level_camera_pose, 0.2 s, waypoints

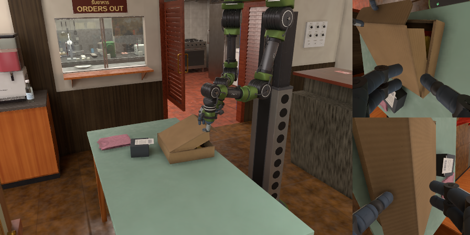R 166 607 1652, -66 72 -20, -69 -69 -21, 51, tips 0 -34 145, 12 34 147, -12 33 146. L 133 568 1420, -19 76 62, 23 65 -73, 24, tips 0 21 145, 12 -20 147, -12 -20 147. Base. Camera 805, -1 34 94, 100 2 0
R541652663434572480431431479051t500500500i500500500m500500500 L533642605481576562523565427024t500500500i500500500m500500500 B500500500

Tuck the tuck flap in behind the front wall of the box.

R552652667434573480431431479050i500500499m500501500 L533642605481576562523565427025 B539500500
